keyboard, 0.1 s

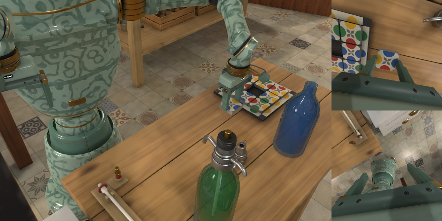R -337 458 537, 0 100 0, -89 0 -45, 110. L 214 633 774, -1 100 0, -74 0 -67, 55. Base. Camera 1465, 0 65 76, 100 1 0

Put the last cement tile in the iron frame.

L> d17 f1 w18 x10
